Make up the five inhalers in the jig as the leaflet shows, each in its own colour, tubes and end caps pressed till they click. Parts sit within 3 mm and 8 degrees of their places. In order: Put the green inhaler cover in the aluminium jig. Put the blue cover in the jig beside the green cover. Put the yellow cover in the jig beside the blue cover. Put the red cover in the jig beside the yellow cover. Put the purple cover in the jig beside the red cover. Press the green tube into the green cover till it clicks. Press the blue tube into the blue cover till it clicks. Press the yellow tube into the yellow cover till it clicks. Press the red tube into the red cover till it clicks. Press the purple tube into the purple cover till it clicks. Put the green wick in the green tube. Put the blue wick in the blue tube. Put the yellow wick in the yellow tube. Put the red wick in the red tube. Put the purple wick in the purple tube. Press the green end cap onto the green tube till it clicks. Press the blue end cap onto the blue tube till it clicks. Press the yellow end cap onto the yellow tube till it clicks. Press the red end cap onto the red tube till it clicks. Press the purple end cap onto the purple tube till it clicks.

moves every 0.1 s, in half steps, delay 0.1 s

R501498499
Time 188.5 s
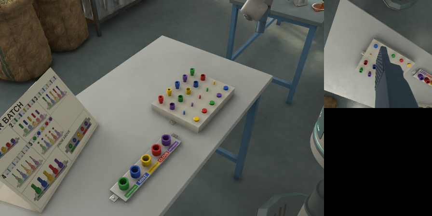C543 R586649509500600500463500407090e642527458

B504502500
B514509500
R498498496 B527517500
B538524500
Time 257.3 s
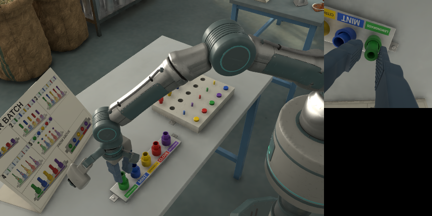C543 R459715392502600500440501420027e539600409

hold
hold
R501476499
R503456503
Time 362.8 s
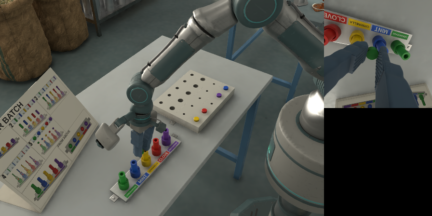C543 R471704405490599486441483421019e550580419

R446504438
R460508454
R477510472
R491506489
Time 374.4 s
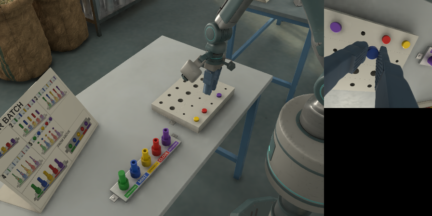C543 R535704481491599487441484421019e582560458

R427498412
R425498413
R425498413
R425498413497500503500
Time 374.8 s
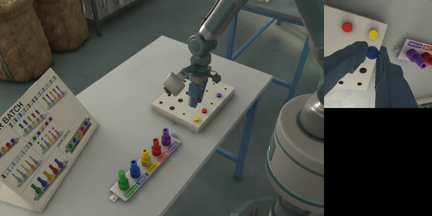C543 R519704463490599487441484421019e574561449

R425498413
R425498413497500503500
R427498412
R428500413
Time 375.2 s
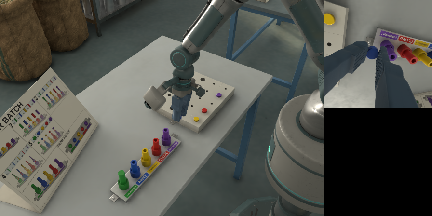C543 R503703445490599486441483421019e566565440

R427498414497500503500
R427498414
R427498414
R427498414
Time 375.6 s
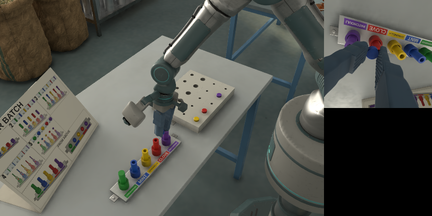C543 R488704426489598486441482421019e558571430

R428498416497500503500
R434502424
R443504435
R460508454
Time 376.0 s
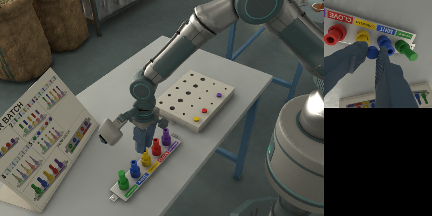C543 R475704411489598486441482421019e553576424

R475510471
R490506488
hold
hold
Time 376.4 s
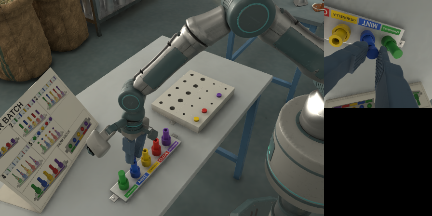C543 R468706403488598485441481421019e549581420

hold
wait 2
R503498503
R504498504
hold
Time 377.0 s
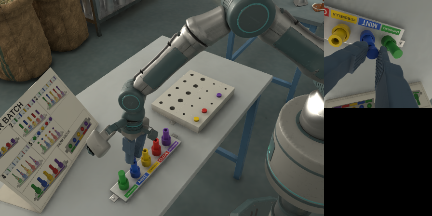C543 R468706404488598485441481421019e549581420

hold
hold
R503506503499500501500
R503514503497500503500
R503516503
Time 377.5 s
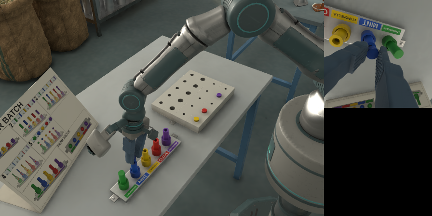C543 R468707404488598484442480421019e548582421

R503512503499500501500
R501510501
R503508500
R503508500
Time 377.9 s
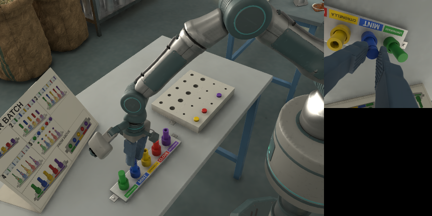C543 R468710404487598483442479421019e547583421

R504512501
hold
hold
R504500501
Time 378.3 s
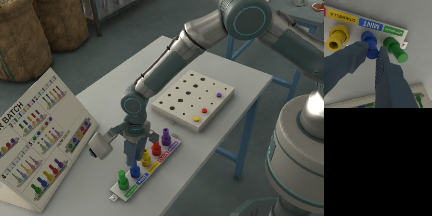C543 R468711404487598483442479422019e547583421

R504492501
R504490501
hold
hold
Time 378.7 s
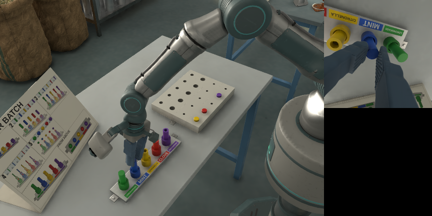C543 R468710404487598483442479422019e548583421

hold
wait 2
R501500501
R501502501500500500510
R503502500500500500507
